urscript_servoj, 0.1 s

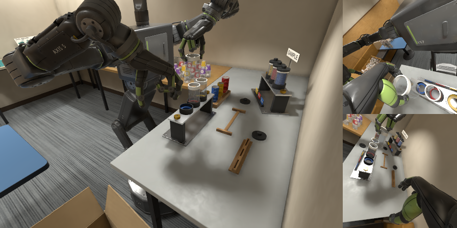R joints 120 81 -97 98 123 -84 -42, 402 -371 365, -1 -1 -100, 46 89 -1, 77, tips 15 1 124, 24 92 125, 6 93 126, -10 40 66, -21 39 59. L joints 115 22 -90 99 144 -73 -56, 317 -36 388, 1 0 -100, 65 76 0, 52, tips 15 -14 125, 24 -81 126, 6 -81 125, -10 -43 56, -22 -42 51. Torso joints 464. Base. Camera 683 -686 573, -52 68 -53, 81 58 -6
servoj([2.0870, 1.4184, -1.6932, 1.7034, 2.1427, -1.4732, -0.7274]) # right
rq_move(52) # right
set_thumb([0.015, 0.001, 0.124]) # right
set_index([0.024, 0.092, 0.125]) # right
set_middle([0.006, 0.093, 0.126]) # right
set_ring([-0.010, 0.040, 0.066]) # right
set_little([-0.021, 0.039, 0.059]) # right
servoj([2.0102, 0.3763, -1.5779, 1.7210, 2.5122, -1.2657, -0.9706]) # left
rq_move(118) # left
set_thumb([0.015, -0.014, 0.125]) # left
set_index([0.024, -0.081, 0.126]) # left
set_middle([0.006, -0.081, 0.125]) # left
set_ring([-0.010, -0.043, 0.056]) # left
set_little([-0.022, -0.042, 0.051]) # left
set_torso([0.464])
set_base([0.000, 0.000, 0.0000])

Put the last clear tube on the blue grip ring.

servoj([2.0870, 1.4173, -1.6931, 1.7051, 2.1424, -1.4722, -0.7251]) # right
set_index([0.024, 0.093, 0.125]) # right
set_middle([0.006, 0.093, 0.125]) # right
servoj([1.9416, 0.3293, -1.6026, 1.7826, 2.4565, -1.1962, -1.0017]) # left
rq_move(157) # left
set_thumb([0.017, -0.036, 0.121]) # left
set_index([0.023, -0.069, 0.125]) # left
set_middle([0.006, -0.069, 0.122]) # left
set_ring([-0.010, -0.042, 0.056]) # left
